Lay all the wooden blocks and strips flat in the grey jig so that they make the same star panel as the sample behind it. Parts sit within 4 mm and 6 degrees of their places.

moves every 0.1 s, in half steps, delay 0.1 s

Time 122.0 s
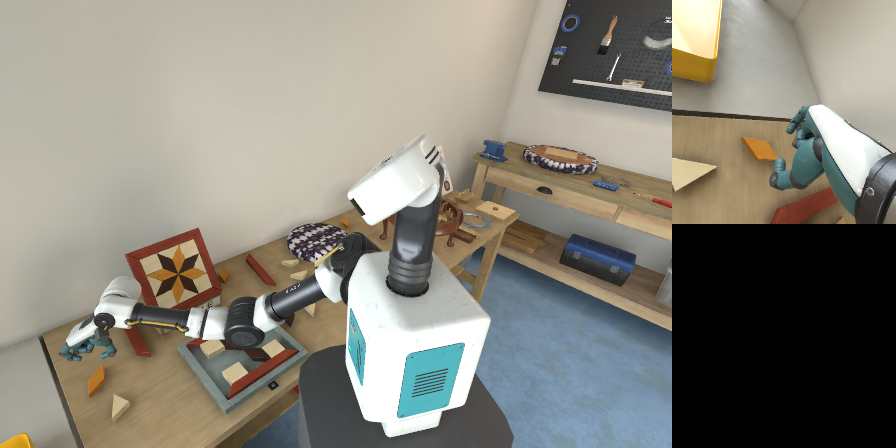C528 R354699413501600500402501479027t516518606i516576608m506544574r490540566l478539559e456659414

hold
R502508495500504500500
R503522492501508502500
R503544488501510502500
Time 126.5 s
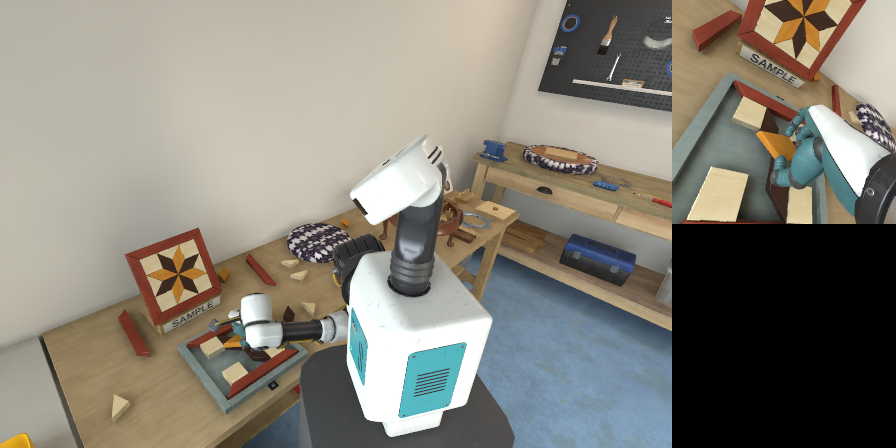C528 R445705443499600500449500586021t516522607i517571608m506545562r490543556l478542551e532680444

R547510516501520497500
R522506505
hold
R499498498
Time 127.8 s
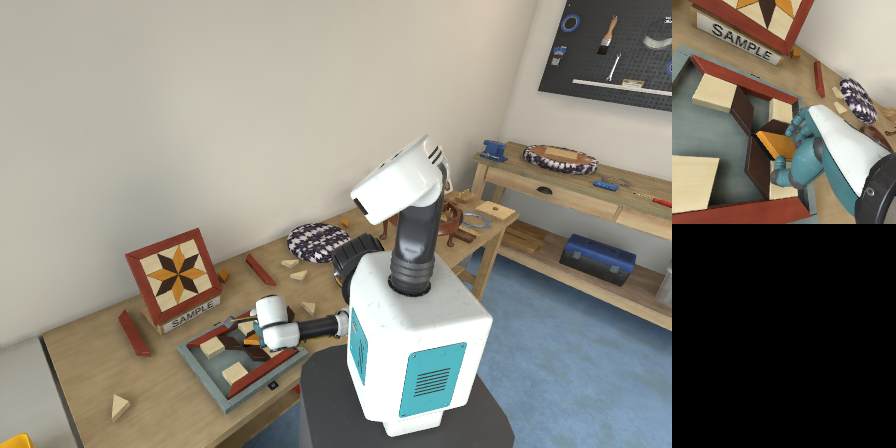C528 R456707446500600500462500592021t516522607i517571608m506545562r490543556l478542551e540677447

R499504498501498502500
R499510498502498504500
R499516498
R498518496501500502500
R498518496
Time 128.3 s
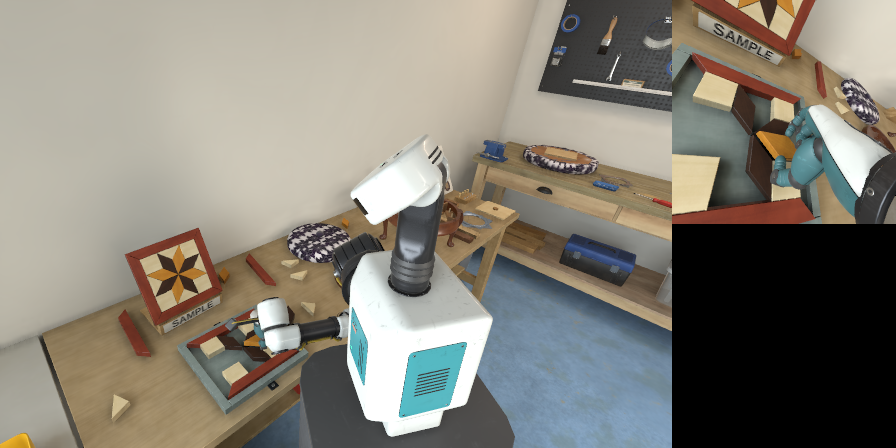C528 R456709446499600501461499592021t516522607i517571608m506545562r490543556l478542551e541677446

R497516495t499504499i501494498
R497510495t500501500i501498500
R498504496t500499500i500501500
Rt500497500i499503500
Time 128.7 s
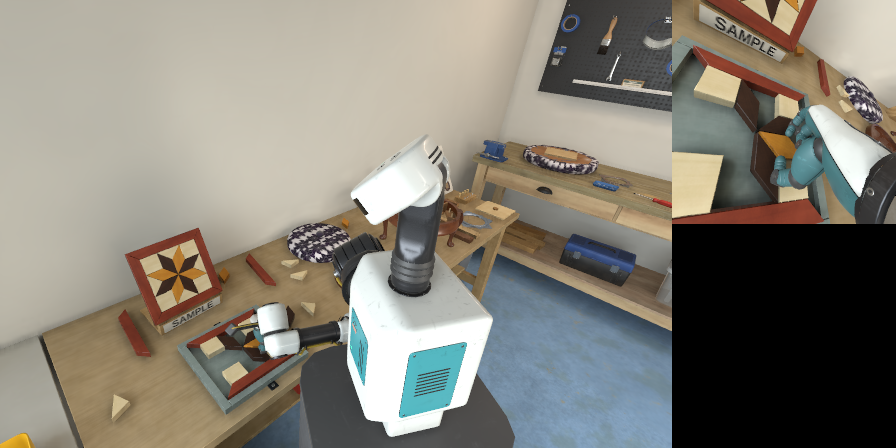C528 R455713446499600501461499592021t516522607i517571608m506545562r490543556l478542551e542678444

Ri499503500
hold
hold
Rt500499500i500501500
R501486497
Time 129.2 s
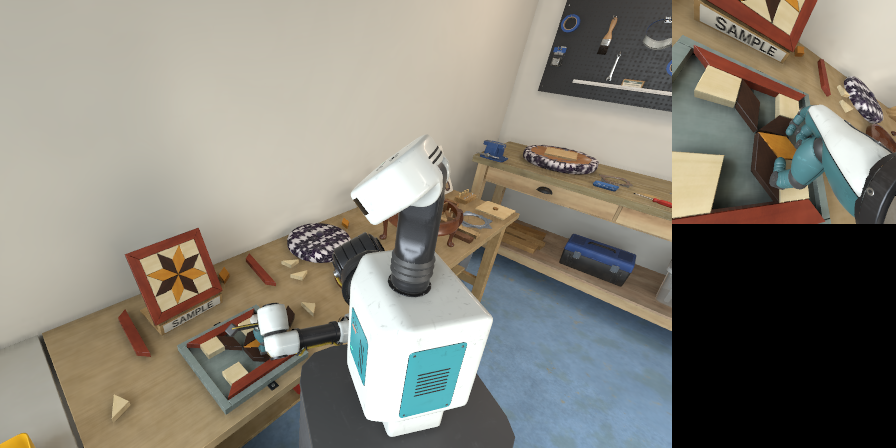C528 R455713446498600501461499592025t516519607i516573608m506545562r490543556l478542551e542678444

R501466497t500499500i500501500
R493458494500496500500t500501500i500501500m500499503r500499502l500499502
R483468488499490498500m500498507r500499504l501498503
R468482478498482496500m500499509l501498506
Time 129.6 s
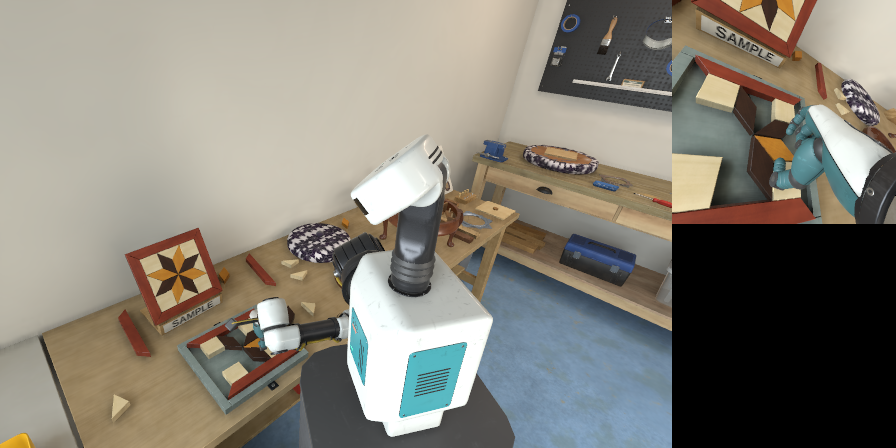C528 R455707446498600501459499591026t516519607i516574608m506544564r490542557l478541552e541677446

R454490466499474498500m500499507r500499506l500500504
R442496456499468498500m500500505l500500503
R436498453502462499500r500499505l500500502
R433498452500460500500r500499503
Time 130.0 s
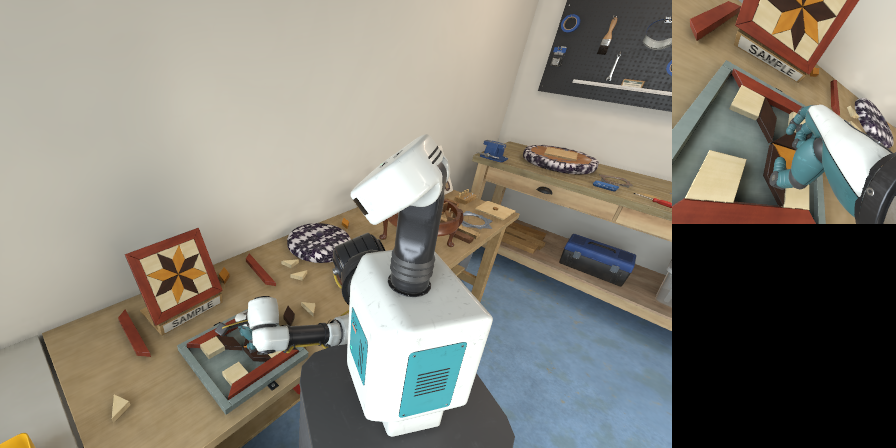C528 R445706439500600500443500582024t516520607i516575608m506543573r490541563l478540557e535681440

R434498453501460502500m500501501r500500502
R434498453501462502500r500500501l500500501
R434496453501460502500
R434496453498460501500
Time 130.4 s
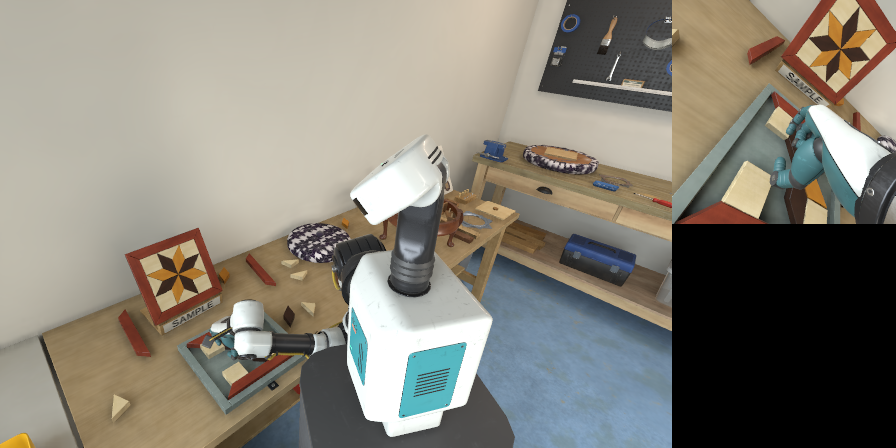C528 R432706430500600501423500564025t516520607i516575608m506544574r490540566l478540559e526686430

R436498453498460501500l501499501
R436498453500462500500
R436496453501462502500
R436496453500460500500
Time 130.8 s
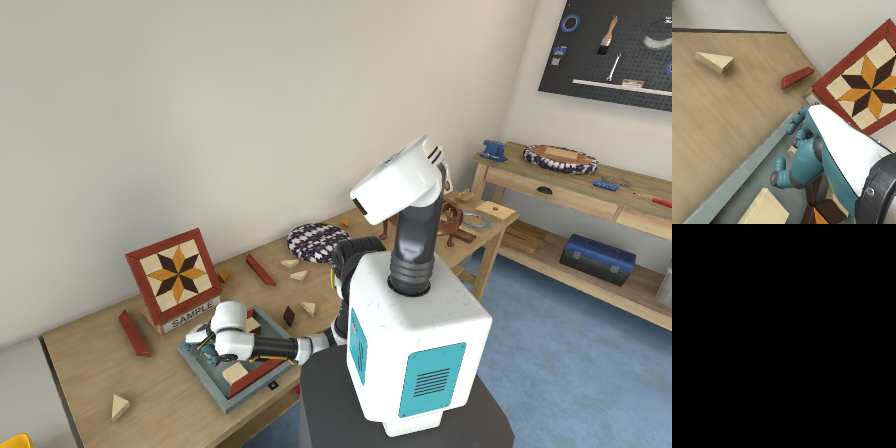C528 R419706422501600500409500541025t516520607i516575608m506544574r490540566l479539560e516688424

R434496453498460501500
R434496453498460501500
R434496453499460503500
R436496453501460502500
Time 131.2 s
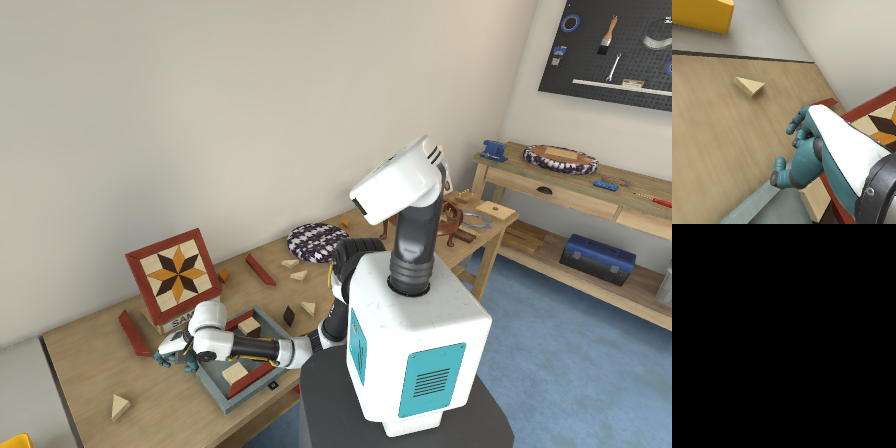C528 R406706413501600500401501515025t516520607i516575608m506544574r490540566l479539560e505687419

R436496453501460502500
R437496454500462500500
R437498454498462501500
R434498453498460501500
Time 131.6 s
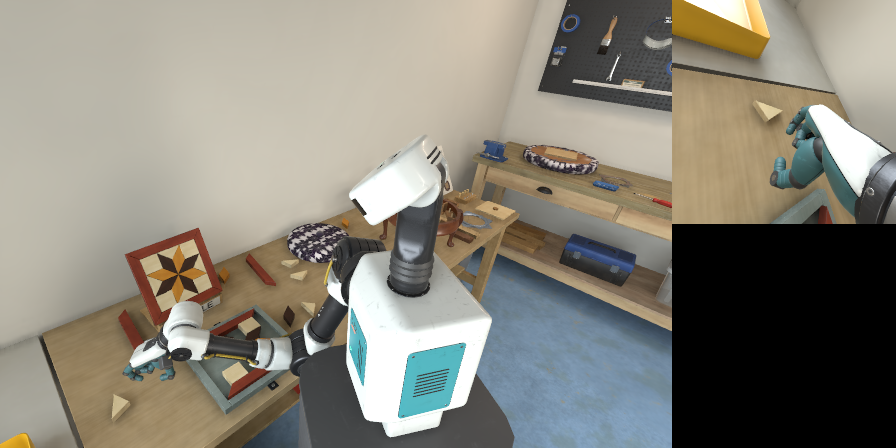C528 R393706404501600500401501488025t516520607i516575608m506544574r490540566l479539560e493684415

R437502454501460502500
R443506458501464502500
R458516467498472501500
R473514480498484501500
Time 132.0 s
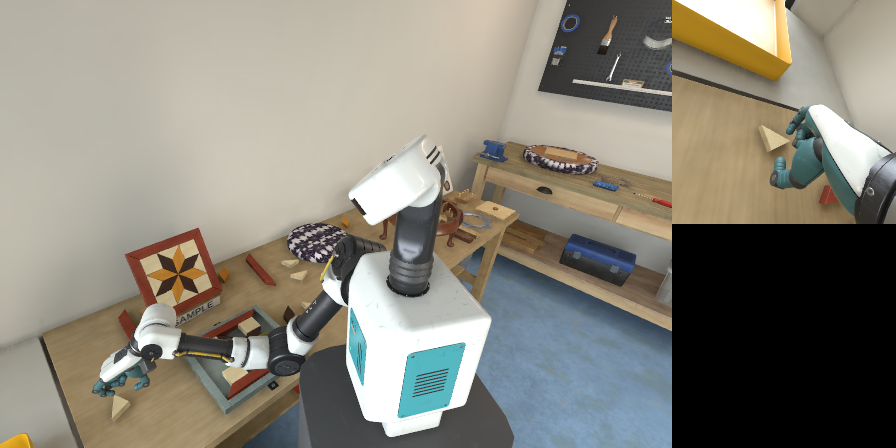C528 R380708395501600500407501463025t516520607i516575608m506544574r490540566l479539560e480679411

hold
R498498496501498502500
hold
hold
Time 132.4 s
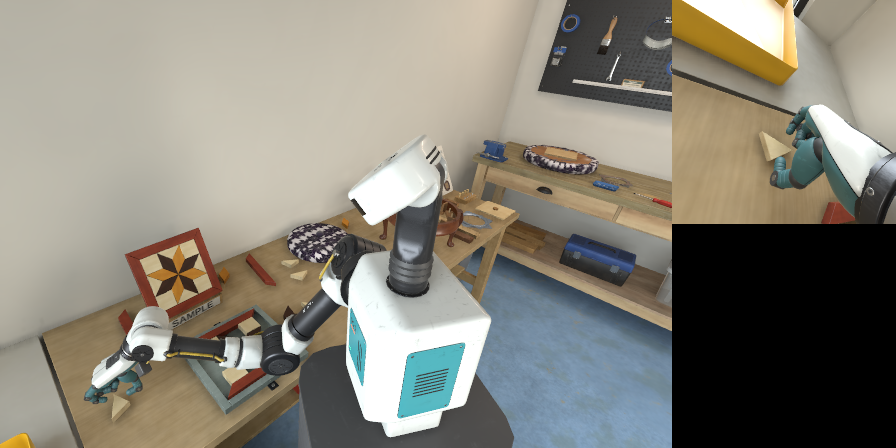C528 R378710394500600500409500458025t516520607i516575608m506544574r490540566l479539560e476677410

hold
hold
R504496500
hold
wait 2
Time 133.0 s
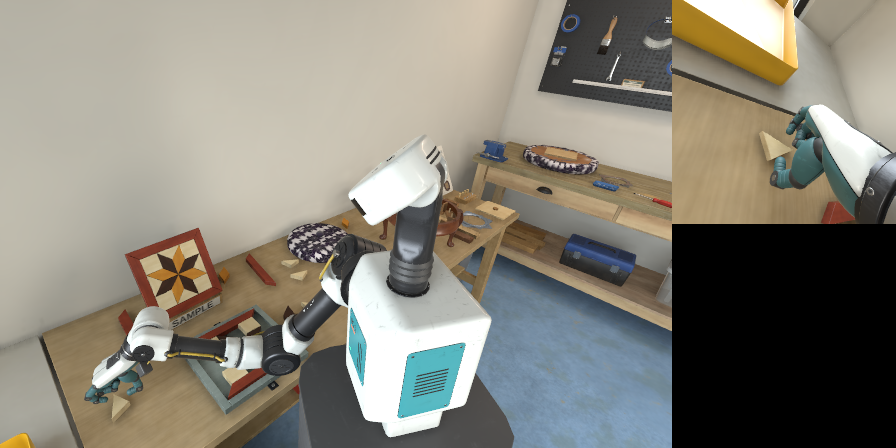C528 R378710394500600500409500458025t516520607i516575608m506544574r490540566l479539560e477677410

R502514499
R503532501
R504536500
R504526498t501504500i501495500
R503512496
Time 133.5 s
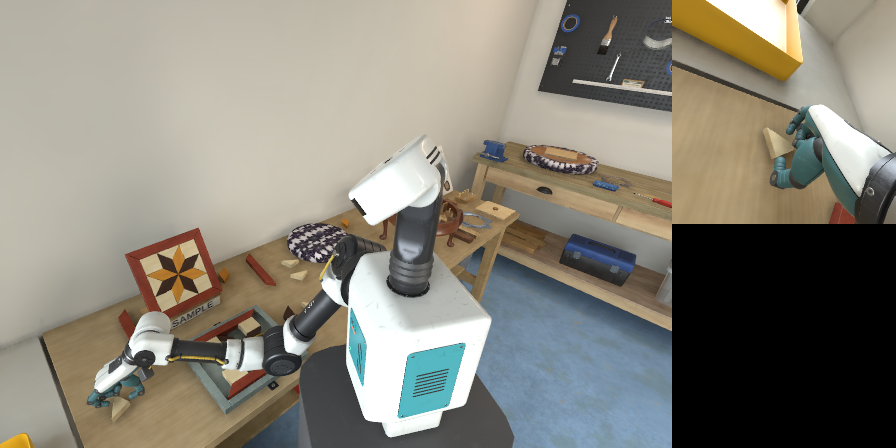C528 R378715394500600500409500458025t516520607i516575608m506544574r490540566l479539560e478678410

Ri501495500
R502498499t500503500i500495500
Rt500499500i500499500
Rt500501499i500497499m500500499r500500499l500500499
Rt500504498i501495498m500500497r500500497l500500498
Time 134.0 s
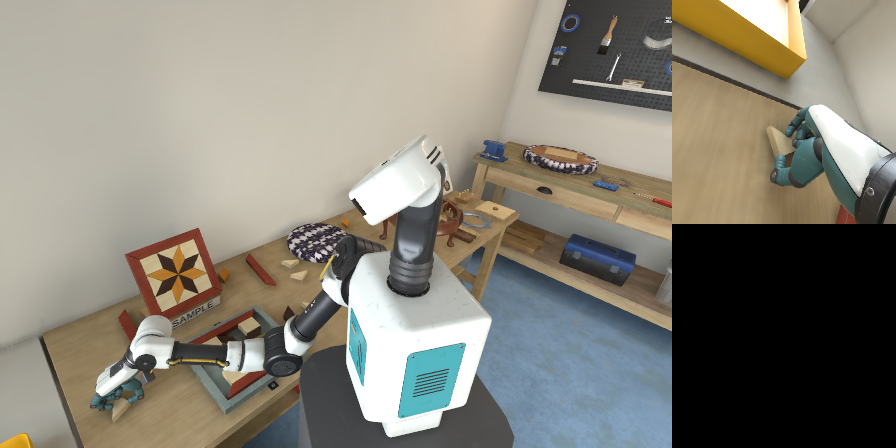C528 R378717394500600500409500458019t517523607i517569608m506544574r490540566l479539560e478678409

Rt500503498i500496498l500500497
R502486499t500504498m500500497r500500497
R502464499i501495498m500500497r500500497l501501497
R504446500500496500500t500506498i501492497m500500497r500500497
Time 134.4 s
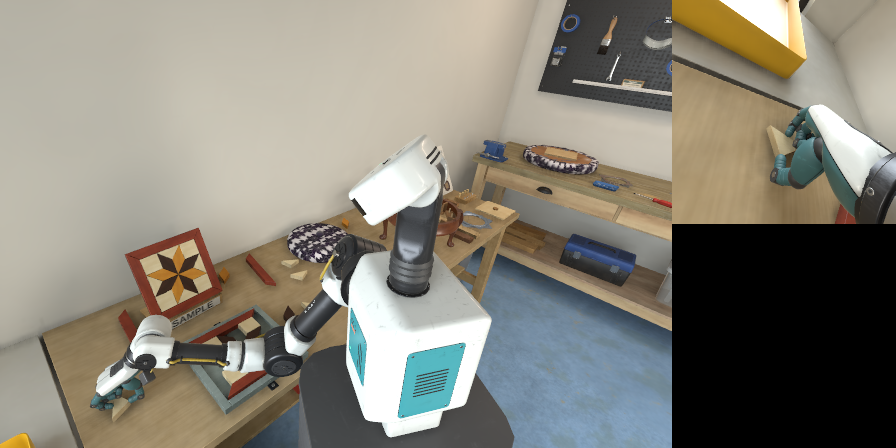C528 R378716394500600500409500458019t517523606i517570608m506544571r490540563l479539557e478678410

R515440504500490500500m500500497r500500497l501501498
R529450511500482500500m500500497r500500497l500500498
R542466518500472500500
R551482520500464500500m500500497r500501497l500500498
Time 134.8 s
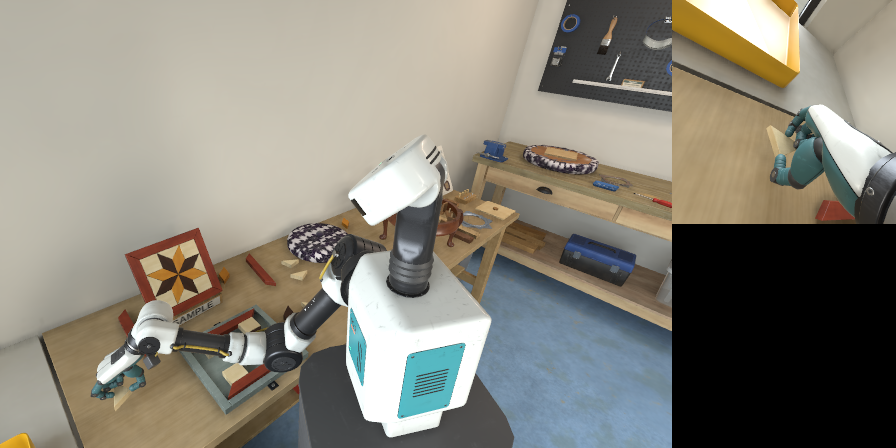C528 R382706395500600500413500451019t517523607i517570608m507544567r491540559l479540554e478678413

R557492522500460500500
R559496523499458498500
R558496526499460498500m500501498r499501499l500501499
R560496525499458498500
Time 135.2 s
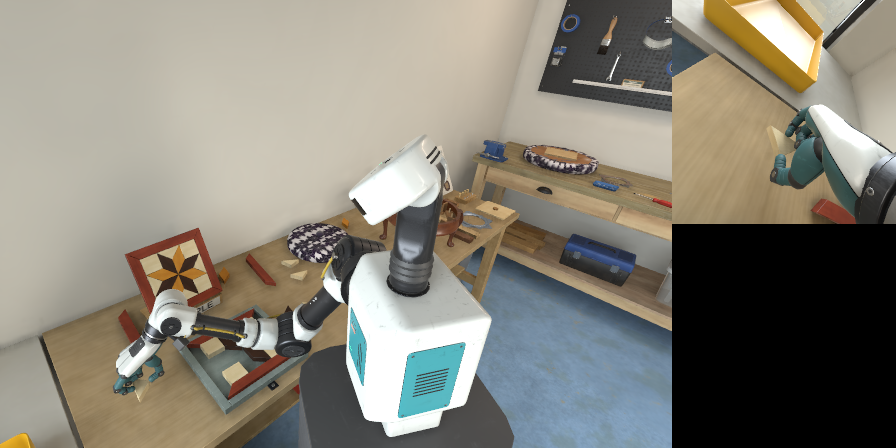C528 R392705400500600500429500429019t517523607i517569608m507544564r491541557l479540552e483679425

R559498523500458500500
R559498523499458498500r500501499l500501499
R560498525499458498500
R558496526499460498500
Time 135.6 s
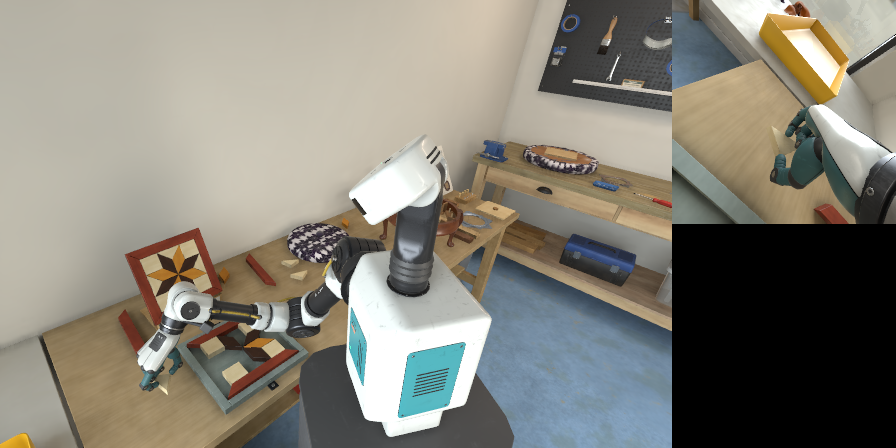C528 R404705405500600501452500412019t517523607i517569608m507545563r490542556l478541551e488677439

R558498526500460500500
R559498523500460500500
R559498523499458498500
R558496526499458498500
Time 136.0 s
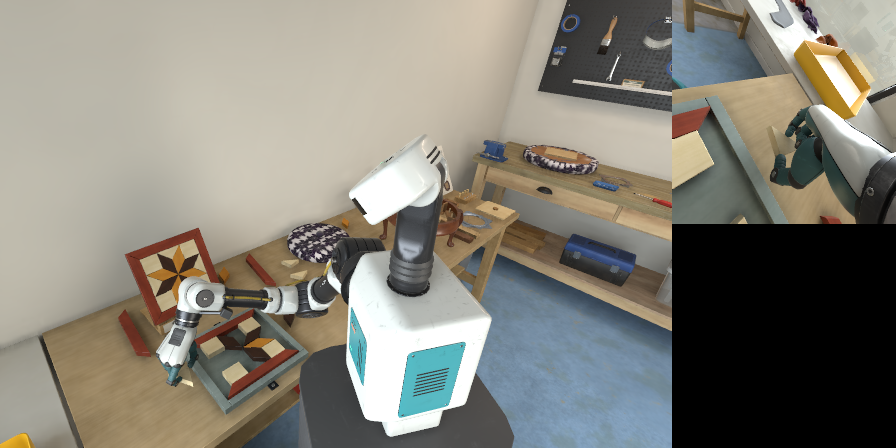C528 R415705410499600501477500403019t517523607i517569608m507545563r490542556l478542551e493672452

R557496524499460498500
R557498524500460500500
R559498523500458500500
R558496526499458498500
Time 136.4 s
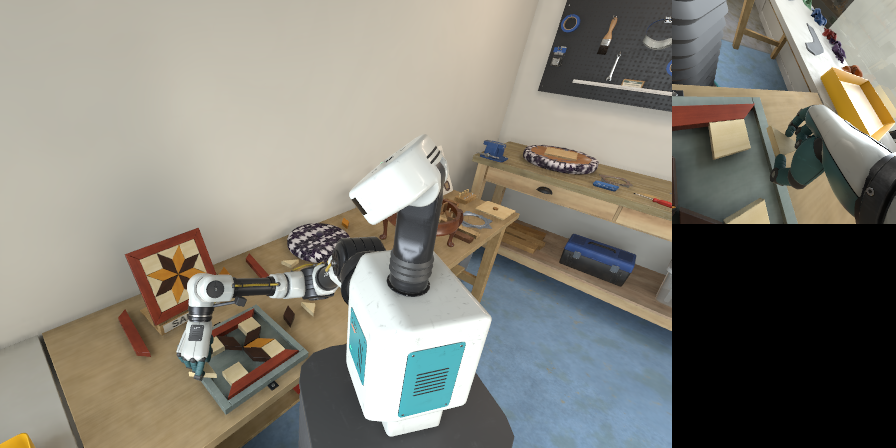C528 R426705415499600500505500400019t517523607i517569608m507545563r490542556l478542551e496665463

R558496526499460498500
R557498524499460498500
R557498524500458500500
R557498524500458500500
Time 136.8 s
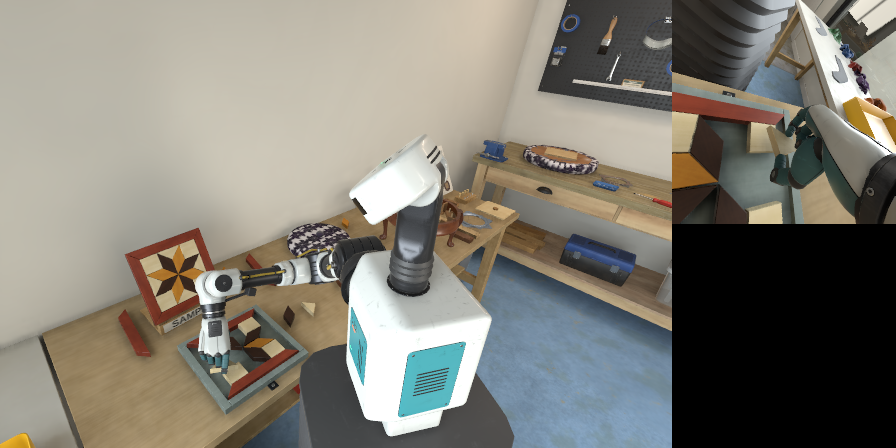C528 R438705420500600500533500406019t517523607i517569608m507545563r490542556l478542551e499657471

R557496524502460499500
R559498523501460497500
R557500524501460497500
R552504522499464498500
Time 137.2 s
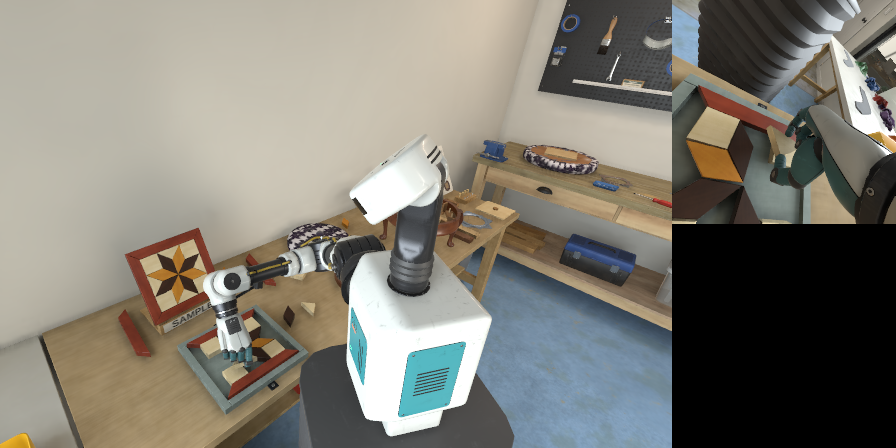C528 R449705425500600500558500418019t517523607i517569608m507545563r490542556l478542551e502649478

R542510518500470500500
R527510510500480500500
R512504503
hold
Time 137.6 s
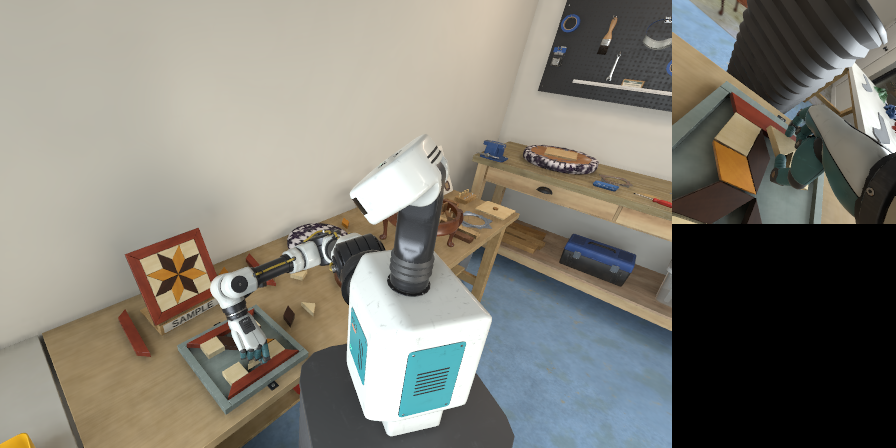C528 R456707428500600500572500430019t517523607i517569608m507545563r490542556l478542551e504644481

hold
hold
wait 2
R498498496
Rt499506498r500501500
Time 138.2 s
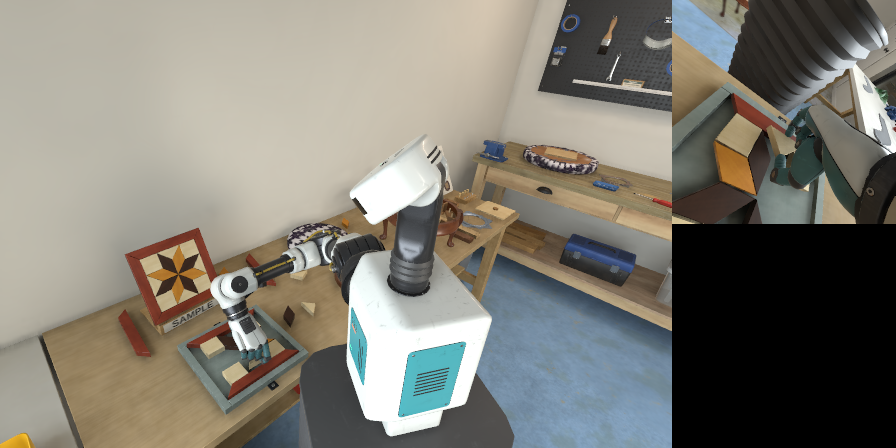C528 R457707428500600500572500430019t517523607i517569608m507545563r490542556l478542551e504645481

hold
hold
R500504500
R500512500
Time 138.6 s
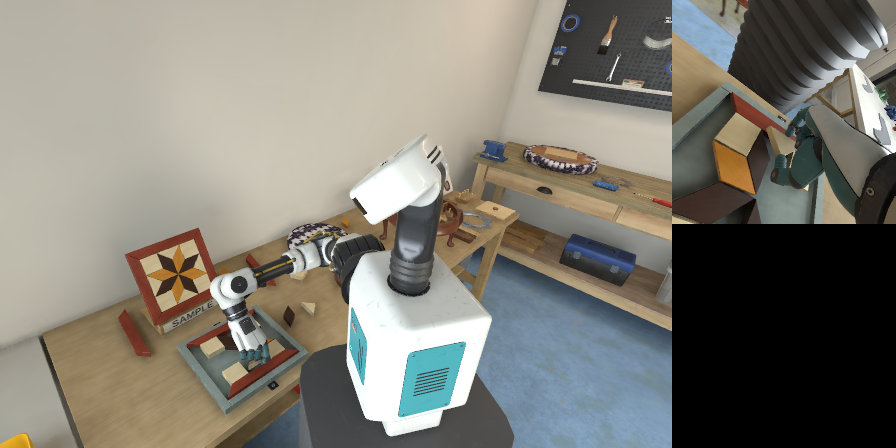C528 R456707428500600500572500430019t516523607i517569608m507545563r490543556l478542551e504645480

R500518500499500498500
R499518498
R501516497
R502514499t499504498i501494498
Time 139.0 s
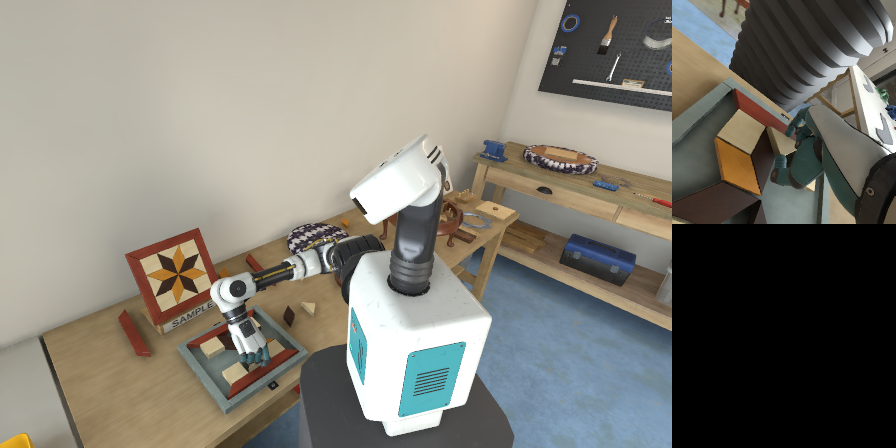C528 R456711428501600499572499430019t516523607i517569608m507545563r490543556l478542551e505650477

R504508498t500502499i501498499
R502504499t500499500i500501500
Rt500497500i500503500
Ri499503500
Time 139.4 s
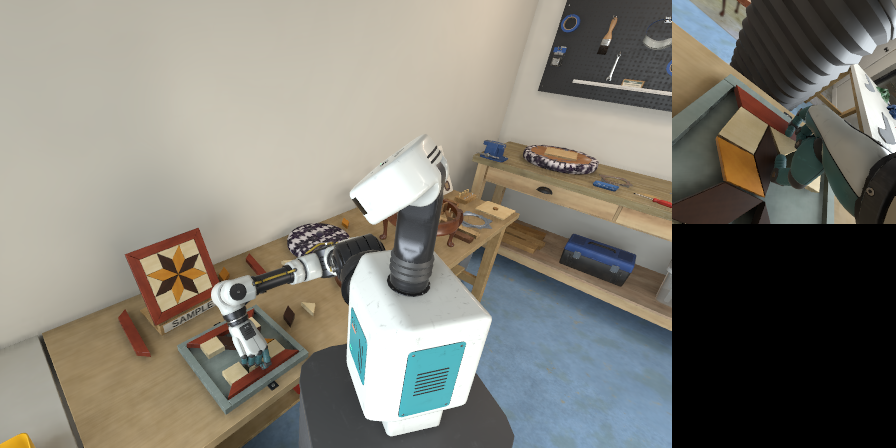C528 R457713428501600499572499430020t517523607i517570608m507545563r490543556l478542551e506653476

hold
hold
hold
R501490497
R501480497
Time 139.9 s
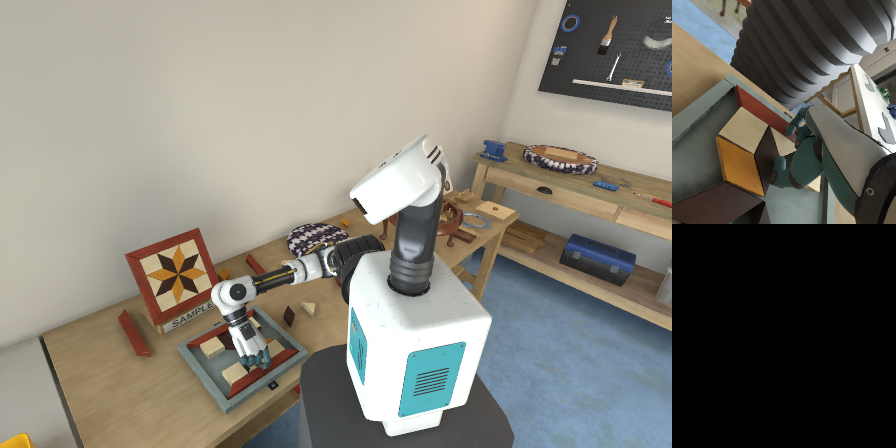C528 R456713428501600499572499430023t517520607i517572608m507545563r490543556l478542551e506653476

R501470497m500499503r500498502l500499502
R499468498t500501500i500499500m500498511r500497510l501497509
R487474500500508500500m500499508r500498507l501498506
R471482498498516501500m500500506
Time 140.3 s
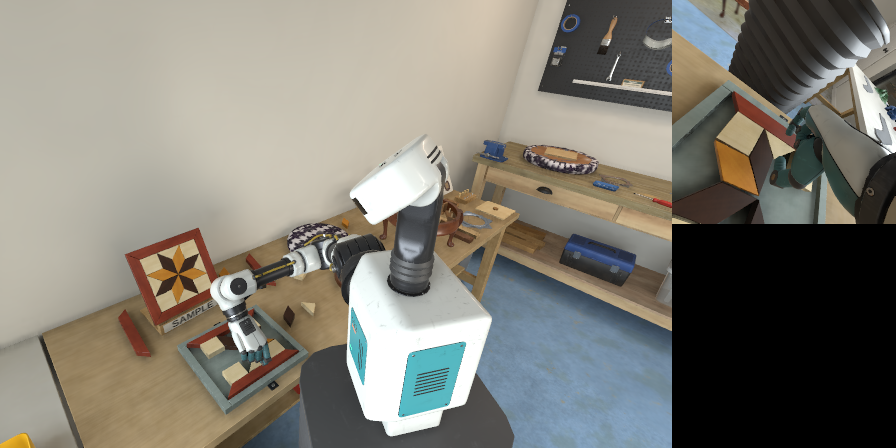C528 R456708428501600499572499430022t517521607i517572608m507543569r490540562l479539556e504647479

R449486495499526503500m500501503r500500502l500500502
R432484492497534504500
R424482484497540504500r500500502
R424480483498540505500l500500501
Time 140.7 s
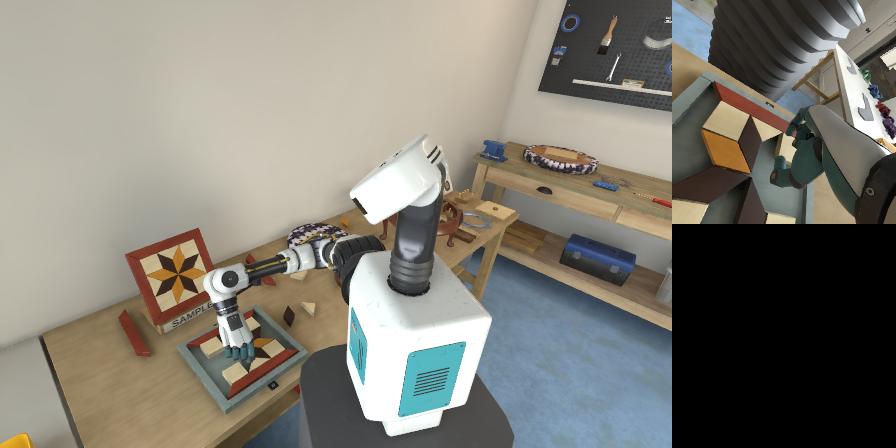C528 R446705428499600498557499418022t517521607i517572608m507544574r490540565l479539559e501647479

R425480480498540505500r500500501
R425480480498540505500
R424478478499540507500
R424478478499540507500
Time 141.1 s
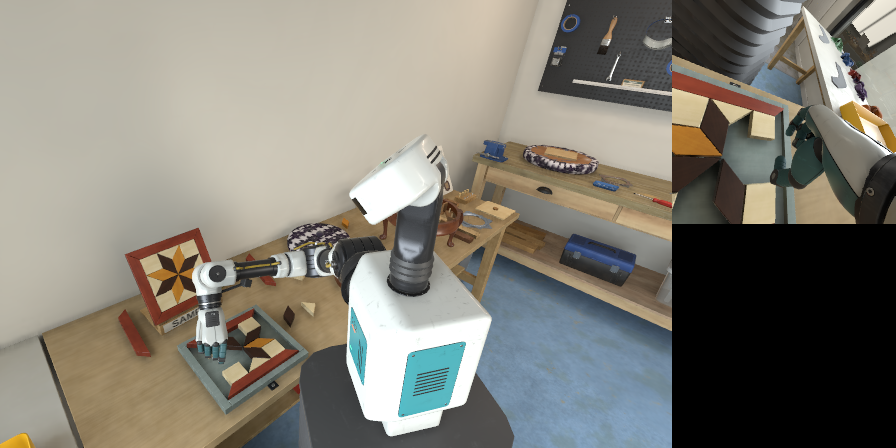C528 R430701424496600497533499405022t517521607i517572608m507544574r490540566l479539560e497653474

R425478482499540507500
R427480485499538507500
R428480492501538506500
R428482496501540506500
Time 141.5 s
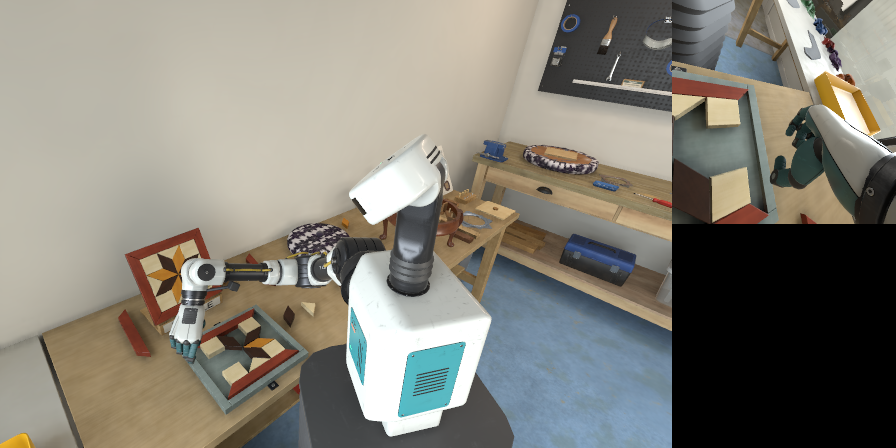C528 R415698421491600498506499400022t517521607i517572608m507544574r490540566l479539560e491658467

R427486505501540506500
R429492513502540508500
R431500521502540508500
R431506528503540507500
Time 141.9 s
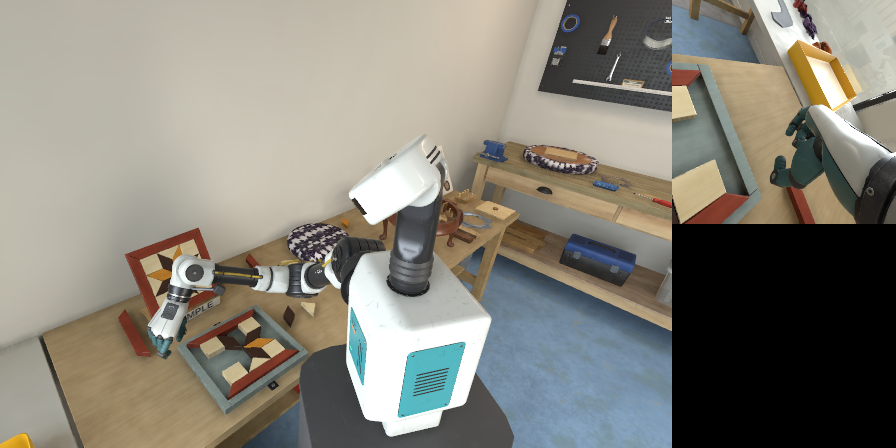C528 R400696423488599502479499402022t517521607i517572608m507544574r490540566l479539560e486662460

R432514534503538505500
R431522537503540505500
R431530537503540505500
R430536535505540506500
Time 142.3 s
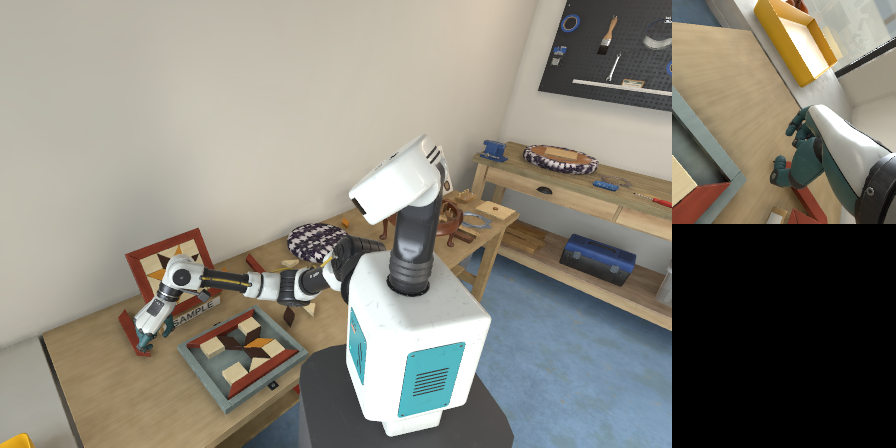C528 R386700430486599506454499411022t517521607i517572608m507544574r490540566l479539560e481664454

R428542531505540506500
R433544527505538506500
R444538522504532505500
R461528516504524505500
